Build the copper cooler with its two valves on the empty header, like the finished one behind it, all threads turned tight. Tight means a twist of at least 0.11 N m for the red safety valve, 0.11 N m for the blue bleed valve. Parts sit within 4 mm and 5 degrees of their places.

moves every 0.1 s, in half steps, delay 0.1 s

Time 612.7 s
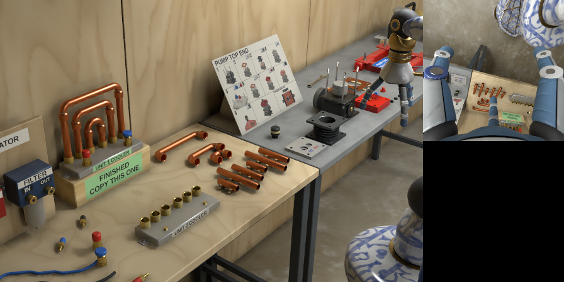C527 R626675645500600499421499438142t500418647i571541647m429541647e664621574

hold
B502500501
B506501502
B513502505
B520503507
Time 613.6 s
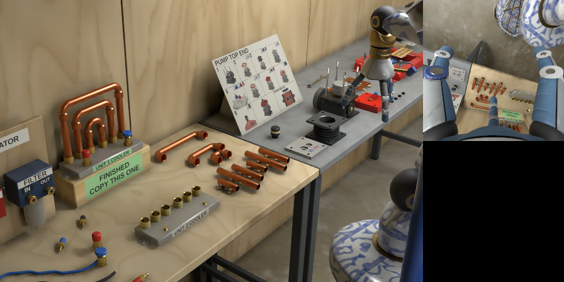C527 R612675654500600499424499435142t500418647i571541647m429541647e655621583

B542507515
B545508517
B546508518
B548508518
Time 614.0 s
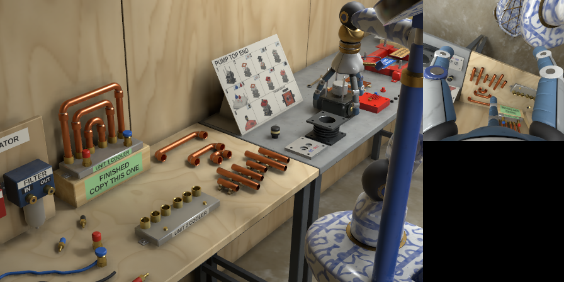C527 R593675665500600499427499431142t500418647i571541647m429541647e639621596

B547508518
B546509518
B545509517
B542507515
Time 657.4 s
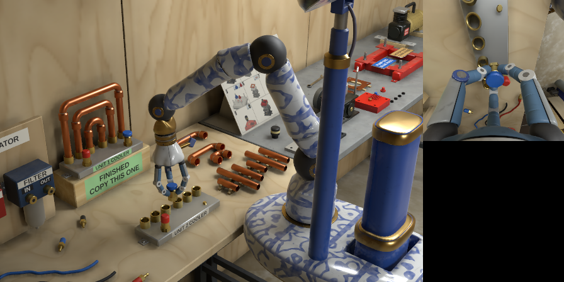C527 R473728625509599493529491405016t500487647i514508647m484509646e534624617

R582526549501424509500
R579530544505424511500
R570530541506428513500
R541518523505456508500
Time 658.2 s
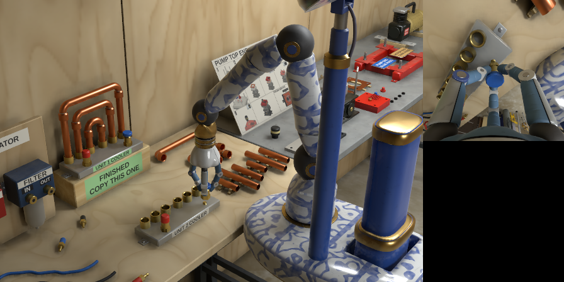C527 R494736638500600500585500447017t500487647i514509647m484510646e551618621

hold
R497506502m513493493
R493512504
R493516504
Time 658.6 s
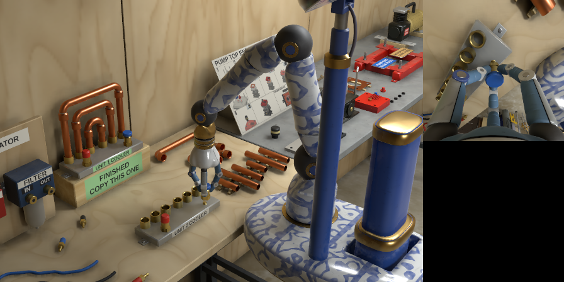C527 R494737638501600500585500447017t500486647i514509647m483509646e550618621

R498516501
R502516499t501514493i482489489m515492492
R500514500499508503500t501515492i480488488m517490490
R501508502498546501500t501517491i479487486m519489489
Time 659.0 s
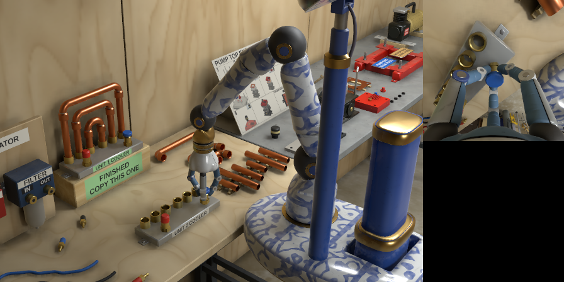C527 R493741639500600500584500446017t500486647i514509647m484510646e547619622

R503502501500588500500
R503504501500606500500e496502486
R502504499500610500500
R502502499500608500500
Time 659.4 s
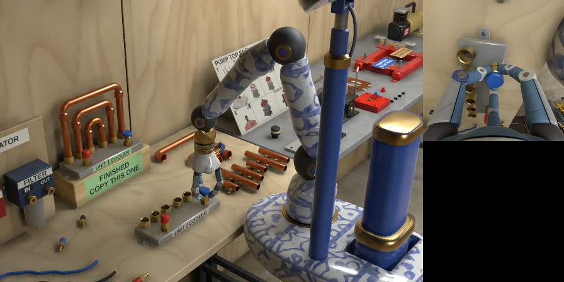C527 R494741639500600500535500406016t500487647i514508647m484510646e546619620

R502502499500610500500
R503502498498610501500
R502502496498610501500
R501502497500610500500
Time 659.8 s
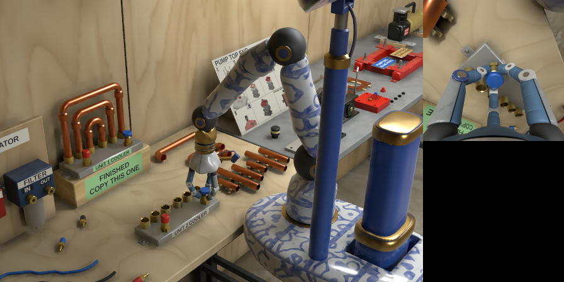C527 R494741639500600500454500411016t500487647i515508647m484510646e546619619

R501502497500610500500
R499502496500610500500
R498502497500610500500e493502486
R498502497498608501500t501516491i478489487m518488489
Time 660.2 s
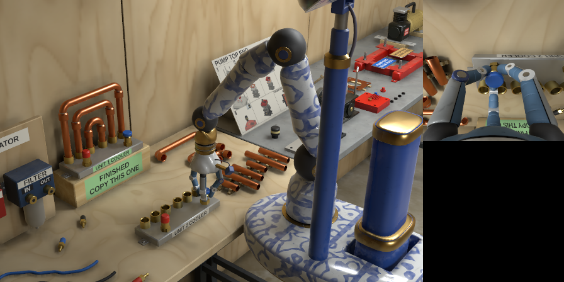C527 R494741638500600500403500475016t500487647i514508646m484510646e546619617

R498502497499610503500
R496502498500610500500
R496502498500610500500
R497502499500608500500e491504479
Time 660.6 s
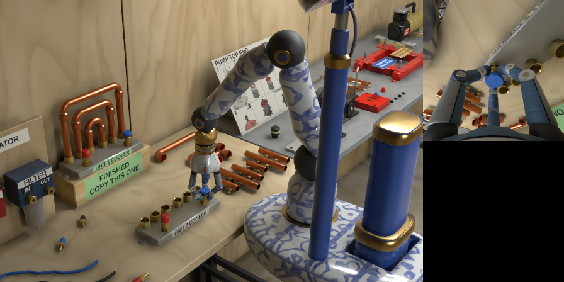C527 R494741638500600500416500555016t500486646i514508646m484509646e545620615

R497502499500610500500
R497502499501610502500
R497502499501610502500
R497502502500610500500
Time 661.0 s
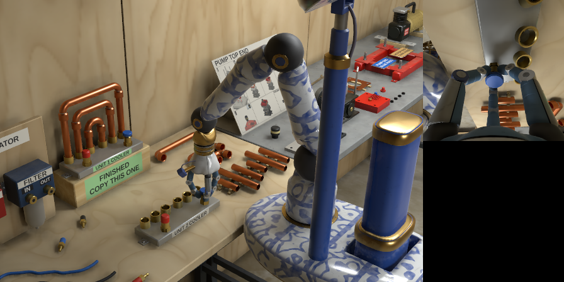C527 R493742637500600500484500599016t500487646i514508646m484509646e544620611

R497502502498610501500e484506472
R498502501499610503500
R499502503500608500500
R499502503500610500500
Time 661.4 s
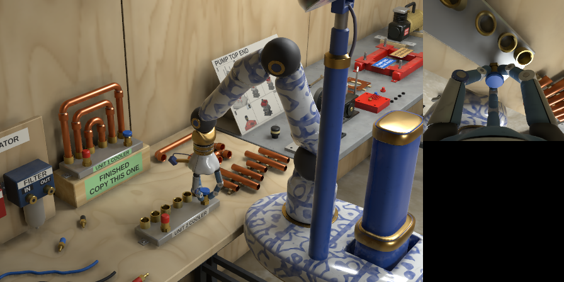C527 R493742638499600500562500578016t500487646i514509646m484509646e541621606

R499502503500612500500
R501502502500610500500
R501502502500602500500e480524451
R501500502500564500500
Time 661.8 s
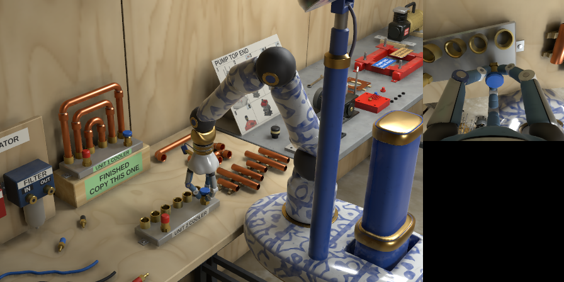C527 R493742638500600500600500507016t500487646i514509646m484509646e537624598

hold
hold
Rt501516492i479487487m519489489
Rt501512494i484490491m515492492
R500502500500504500500t500504499i494497498m505497498
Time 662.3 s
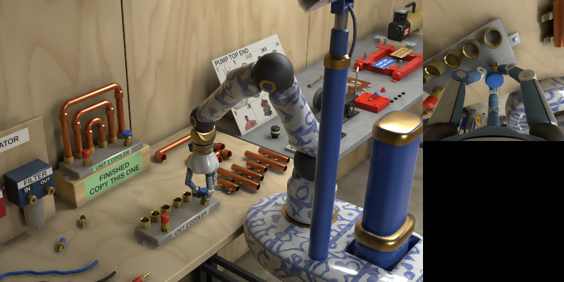C527 R493742639500600500599500488016t500487646i514508647m484509646e536627593

R500502500500506500500t500499500i500501500m499500500
R500502500500506500500t500499500i501501500m499500500
R500502500500498500500t500498500i501501500m498501500
R502502499500458500500t500498500i501501500m498501500
